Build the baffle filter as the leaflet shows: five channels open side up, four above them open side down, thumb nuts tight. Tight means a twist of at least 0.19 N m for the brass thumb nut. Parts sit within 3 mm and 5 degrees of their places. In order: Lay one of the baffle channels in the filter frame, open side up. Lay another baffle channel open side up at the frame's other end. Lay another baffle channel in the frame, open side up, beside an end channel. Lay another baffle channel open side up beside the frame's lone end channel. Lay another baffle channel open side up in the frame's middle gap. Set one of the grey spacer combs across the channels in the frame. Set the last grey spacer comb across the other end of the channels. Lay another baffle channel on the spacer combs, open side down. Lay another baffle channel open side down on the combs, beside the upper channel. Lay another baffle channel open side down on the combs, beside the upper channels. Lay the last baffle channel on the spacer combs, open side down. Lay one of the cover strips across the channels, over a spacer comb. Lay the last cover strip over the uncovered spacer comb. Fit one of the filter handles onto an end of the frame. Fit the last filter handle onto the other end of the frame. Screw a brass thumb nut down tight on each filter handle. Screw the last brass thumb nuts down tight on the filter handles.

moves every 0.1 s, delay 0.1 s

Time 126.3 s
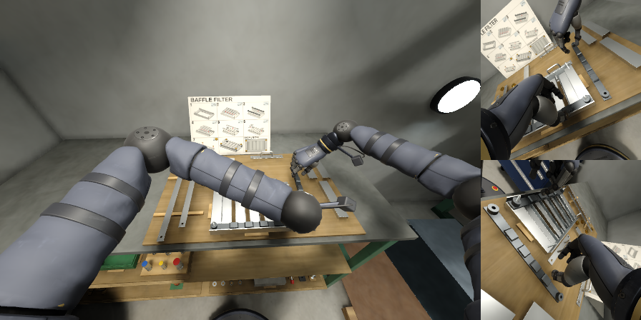C541 R561615368496597524401500484016t515525624i516568626m507544574r490540566l479539559e617561292 L543611317514599499496499400015t515475624i515431626m507457574r490460566l479461559e459555316

R508512537511527500500 L545513502500518495500e514547493
R506512531510523499500 L531521502500513496500e510537493
R503510525508518499500 L519524502500508497500e506529493
R501508516506512499500 L510520501500505498500e503524494
R500506509504507499500 L505512500e501518495
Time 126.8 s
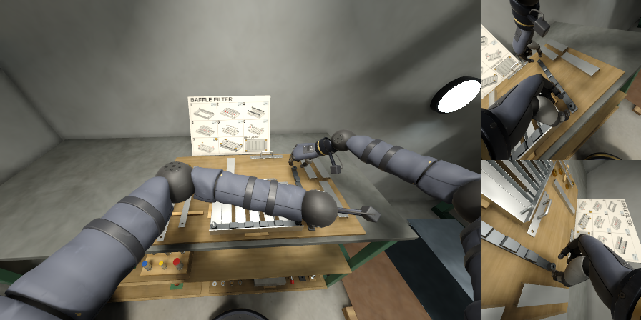C541 R565621386510592538404499526016t515525624i516568626m507544574r490540566l479539559e616562293 L561620318519598493471499404015t515474624i515431626m507457574r490460566l479461559e464574313

R499502504502503499500 L502506500
hold
hold
hold
R500501499
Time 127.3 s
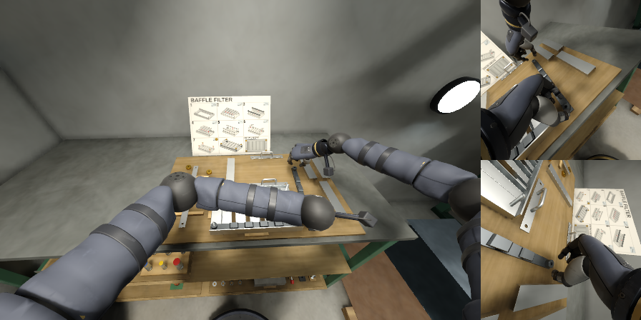C541 R565622388513591540405500531016t515525624i516568626m507544574r490540566l479539559e615562293 L562623318520598493470500405015t515474624i515431626m507457574r490460566l479461559e465576312

R500503499 L500502499
R500504500 L500504499
R499505500 L500505500
R499505500 L500505500
R500506500 L500505500e499508498
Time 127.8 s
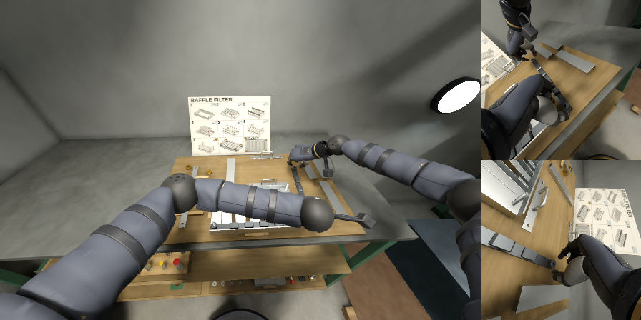C541 R565625387513591540405500531016t515525624i516568626m507544574r490540566l479539559e615563293 L562625318520598493470500405015t515474624i515431626m507457574r490460566l479461559e465577312

R500506500 L500505500e499511497
R500506499 L500506500e499513496
R500505499 L500505500e499511496
R500505500 L499505499
R499504500 L500504500
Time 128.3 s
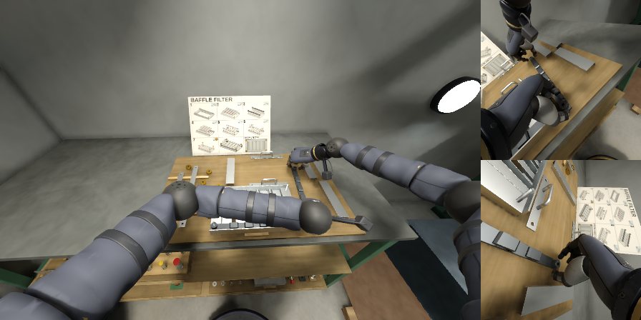C541 R565628387513591540405500530016t515525624i516568626m507544574r490540566l479539559e615565293 L562628318520598493470500405015t515474624i515431626m507457574r490460566l479461559e464583310

hold
hold
L500500499
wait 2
Rt500504500i500495500 Lt500496500i500506500
Rt500505500i500494500 Lt500495500
R500500500t500505500i500494500 Li500507500
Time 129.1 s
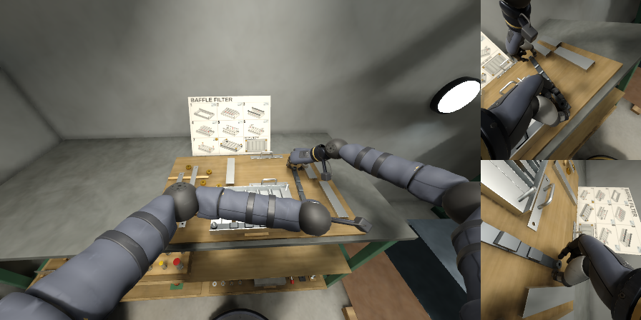C541 R565628387513591540405500530013t515527624i516566626m507544574r490540566l479539559e614565294 L562628318520598493470500405013t515473624i515434626m507457574r490460566l479461559e464583310

Rt499505500i500493500 Lt500495500i501507500
R500500500i500497500 Li501505500
Rt500503499i501494498 Lt500499500i501504499
Rt501511496i502487495m500500498r500501498l500500498 Lt500492497i501511496m500500499r500500499l500500499
Rt502519493i503480492m500500497r500500497 Lt501484495i503519493m500500497r500500497l500500497
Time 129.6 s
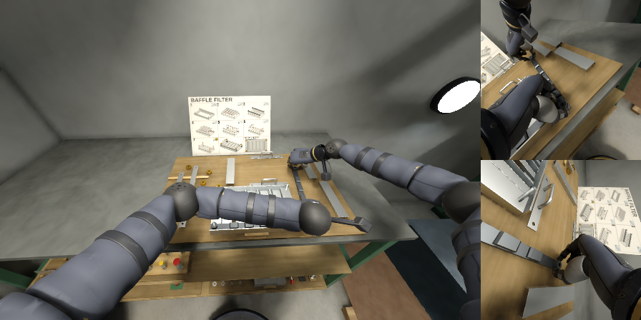C541 R565628387513591540405500530007t515530624i516560626m507544574r490540565l479539559e614565294 L562628318520598493470500405007t515470625i516439626m507456574r490460566l479461559e464583310

R500499500t502522492i503480492l500500497 L499499500t502478492i504523491
R500493500i504480492m500500497r500500497 L499493500i504521491m500500497r500500497
R500484500m500500497r500500497l501500498 L498485500500501500500t502478492i502521491m500500497r500500497l501499498
R499472499500503500500m500500497l501501498 L493472500500504500500t502478492m500500497l501499498
R499463499500507500500t502520493m500500497r500500497l501501498 L484462501500507500500m500500497r500500497l501499498
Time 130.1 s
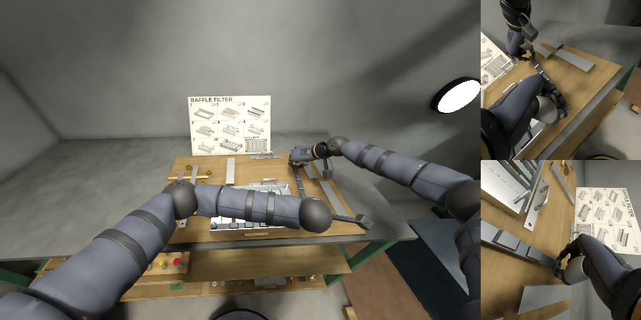C541 R565622387513591540405500532005t516532624i518560626m507544569r491540561l479540555e615562293 L561622318519598493467499405005t514469624i516441625m507456569r490460561l479460555e463580311

R498464498500512500500e505474497 L470464503500512500500t505478492i504520492m500500497r500500497l500500498e464474514
R498472497500517500500i501479491m500500497r500500497l500500498 L458472505500516500500e448475513
R497484494499520499500 L450484508500520500500m500500497r500499497l500500498e438486506
R496495492499522500500m500500497r499501498l500500498 L446495510500523500500e431492499
R495499490500523500500 L445499513500524500500
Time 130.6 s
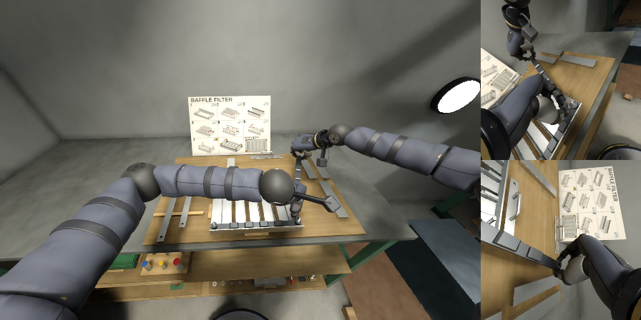C541 R565610385526591533420500560006t515531624i516560625m507544565r491540558l479540553e617550292 L539610321516598488440500420005t516468624i519441626m507456565r490459557l479460552e435571315

R495500488500524500500 L446499515499524500500m500499498r499499499l500499499
R493499485500525500500t503520493i504480492m500501499r500501499l500501499 L447499517499524500500
R492499483500525500500 L448500520500525500500
R490499481500525500500 L448499523500526499500t504479493r500498499l500499499
R488500479500526500500r500502499 L450499525499526499500
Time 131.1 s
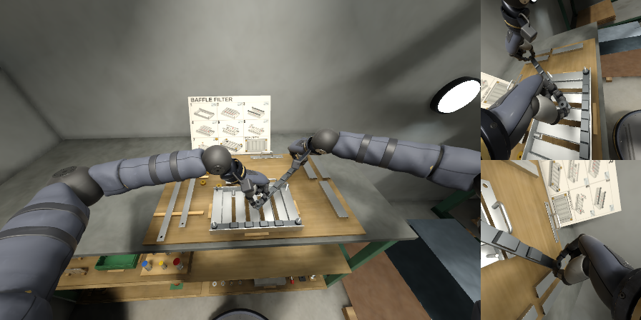C541 R562610376538591519455500589006t516532624i518560626m507545563r490541556l478541551e615550294 L510610330509598482410500455005t516469624i519441626m507455563r490458556l478458551e407569307

R485500476500526500500 L451500528500526500500
R482500474499527500500 L453501530500527500500t504478492
R480500473499527500500e475496520 L456500530500527500500
R478501473499525500500 L461500530499525500500
R480502476499521500500 L469502526499522500500
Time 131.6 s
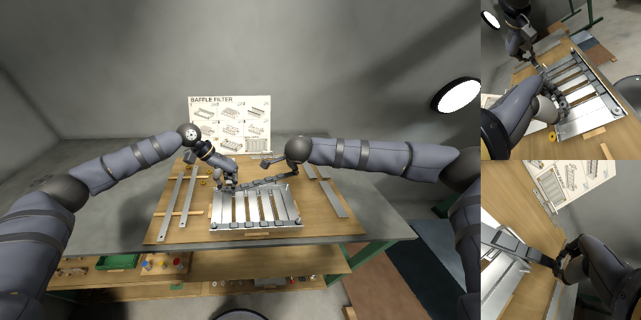C541 R553610362542591500502499600006t516532624i518560626m507545563r490543556l478541551e604549303 L486610346500598479400500502006t517469624i519441626m507455563r490457556l478458551e405570306

R483505480499517500500 L477505520500518500500
R488507486499512500500 L486506513500512500500
R493507492499507500500t503520493i501479491 L492505508500506501500
R496503496 L497503503
L499501501
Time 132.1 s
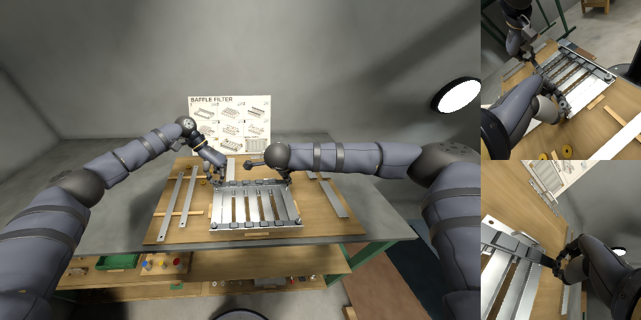C541 R547612356541591492521499598006t516531624i517560625m507545563r490543556l478541551e597552307 L478612352496598479402500521006t517469624i519441626m507455563r490457556l478458551e410570308

R499500499499500500500 Lt505477492
hold
R500500500
R501500500501500500500 L501501499501500500500
R501501500502500500500 L502502499502500500500
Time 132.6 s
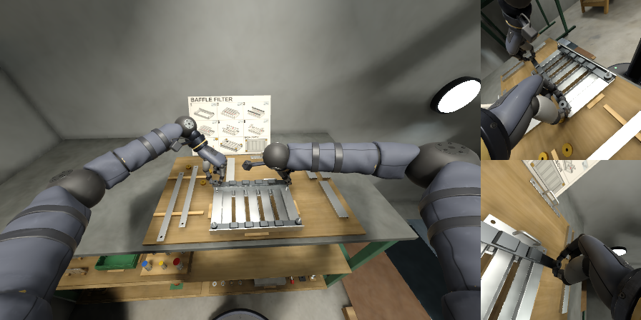C541 R547613356541591491521500598006t516531624i517560625m507545563r490543556l478541551e597552307 L478613352495598480402500521005t517469624i519441626m507455563r490457556l478458551e410570308

R501502499 L501502499502500500500
R500503499501500500500 L500503500
R500504500 L500504500
R500505500 L500505500
R500505500 L500505500
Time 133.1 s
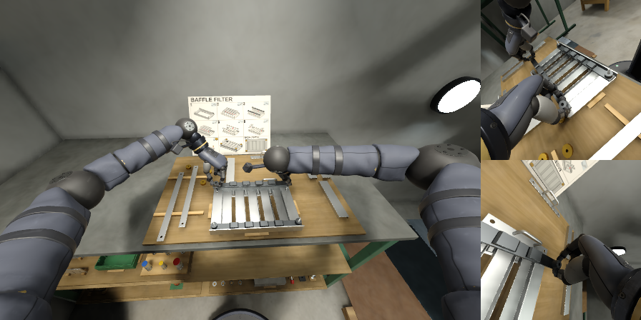C541 R548615356541591493521498598006t516531624i517560625m507545563r490543556l478541551e597553307 L478615352495598482402499521005t518469624i519441626m507455563r490457556l478458551e410571308

R500505499 L500504499
R500504499 L500504499
R499504500 L500505500
R499505500 L500505500
R500505500t504521493i502480492 L500504500e499499499
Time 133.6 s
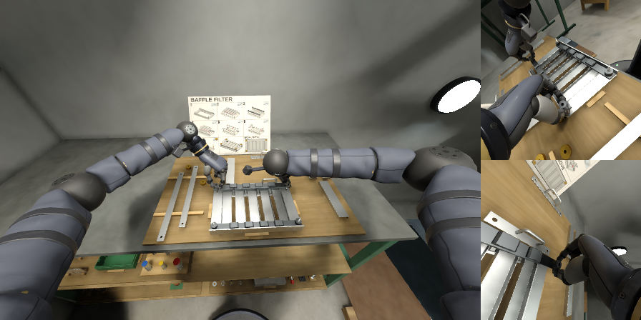C541 R548618356541591493521498598006t516531624i517560625m507545563r490543556l478541551e597555308 L478618352495598482402499521005t518469624i519441626m507455563r490457556l478458551e410573308

R500505500 L500504500e499499499
R500504499 L500504500t506477492
R500504499 L500505499
R500504500 L500505499
R500505500 L500505500t502479492
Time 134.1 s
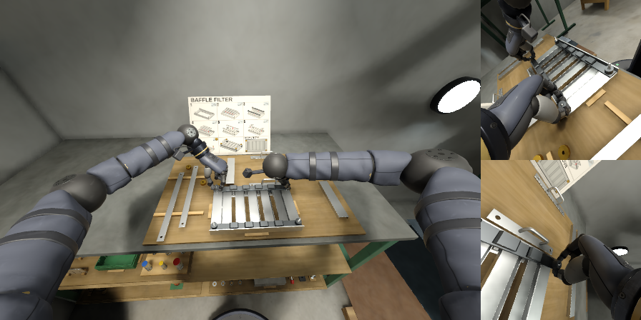C541 R548621356541591493521498598006t516531624i515560625m507545563r490543556l478541551e597556308 L479620352495598481402500522000t525463623i519443625m507455563r490457556l478458551e410574308

R500505500 L499505501t493484494i501520492
R500499501 L498499501t492493497
L498497502
Lt493492497i501518492
R501500500 Lt494491497
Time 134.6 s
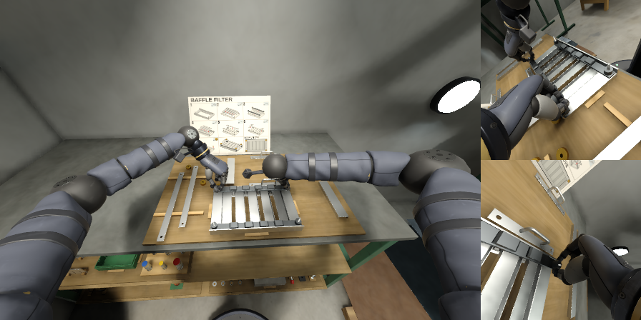C541 R547621356541591493521498598006t516531624i515560625m507545563r490543556l478541551e596557308 L479621351495598481402500521000t524454620i519447625m507455563r490457556l478458551e410574308

hold
Lt493490496i500519491
L498500503t493490496
R501501501 L498501503t490505504i496497501m499501512r500503510l501503509
R501503501 L498503502
R501504501 L499504501t491504503
